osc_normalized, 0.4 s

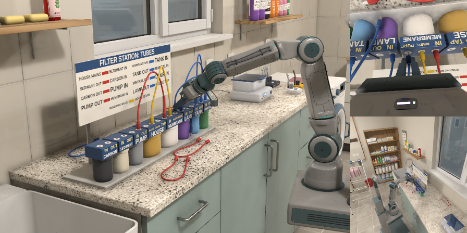R 624 114 1068, 74 -15 -66, 20 98 0, 13. Base. Camera 5 1840 1523, 33 -91 -26, -94 -34 -2

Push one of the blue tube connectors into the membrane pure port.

[-0.005, 0.000, -0.098, 0.000, 0.000, 0.000, 1.00, 0.000, 0.000, 0.000]
